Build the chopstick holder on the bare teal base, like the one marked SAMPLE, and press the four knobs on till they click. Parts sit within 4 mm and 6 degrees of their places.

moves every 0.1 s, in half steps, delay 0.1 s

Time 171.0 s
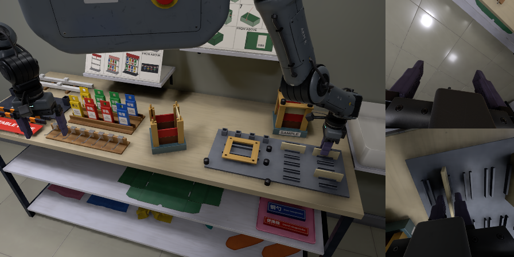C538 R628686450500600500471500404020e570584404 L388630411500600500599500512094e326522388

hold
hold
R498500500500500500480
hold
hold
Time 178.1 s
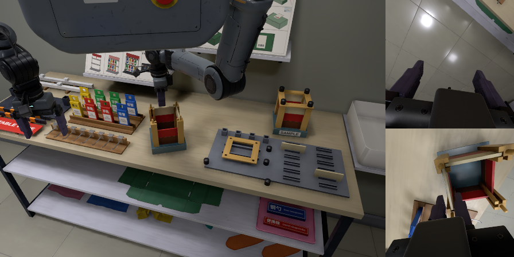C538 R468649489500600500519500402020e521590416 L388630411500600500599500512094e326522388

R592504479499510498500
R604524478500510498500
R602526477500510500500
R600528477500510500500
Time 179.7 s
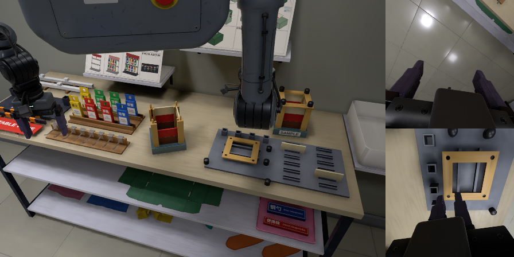C538 R555667469500600500487500401020e538592387 L388630411500600500599500512094e326522388

R600526479500510500500
R602526477500510498500
R598526476500512498500
R600524477500512500500
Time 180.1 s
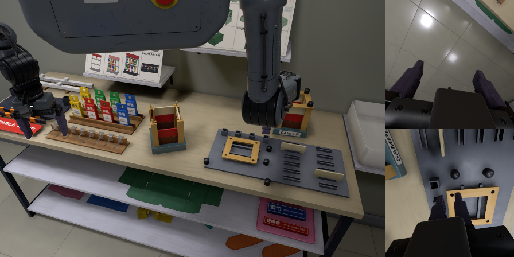C538 R577673464500600500479500402020e545591390 L388630411500600500599500512094e326522388

R595524480500510500500e551492519
R578520484500508500500
R557512487500506498500
R528506494
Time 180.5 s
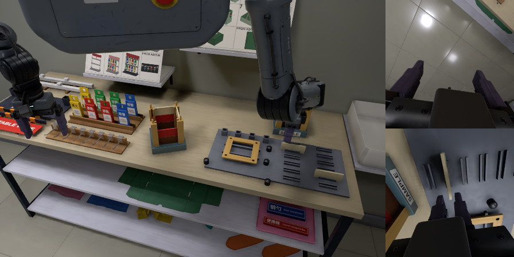C538 R597678460500600500471500404020e555589393 L389630411500600500599500512094e326522388

hold
R500500500
hold
R498504500
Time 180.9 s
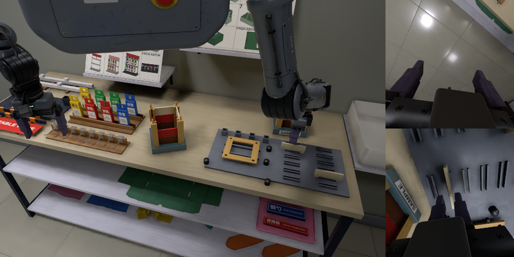C538 R598678460500600500471500404020e555589393 L388630411500600500599500512094e326522388

R498518500
R499532498
R499536498
R498532500
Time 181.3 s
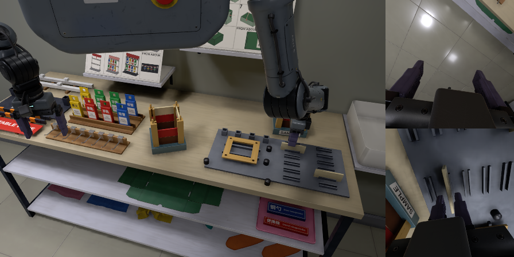C538 R598684459500600500471500404020e557589394 L388630411500600500599500512094e326522388

R498518500
hold
hold
hold
R500500500500500500480
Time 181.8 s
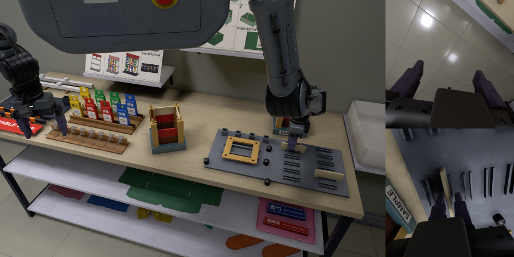C538 R598686459500600500471500404020e558588394 L388630411500600500599500512094e326522388

hold
hold
hold
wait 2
R500496500
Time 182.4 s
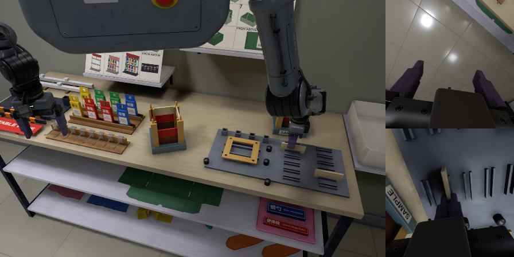C538 R598686459500600500471500404005e558588394 L388630411500600500599500512094e326522388

R500472500
R494448501
R467436500500496502500
R436438503498492501500
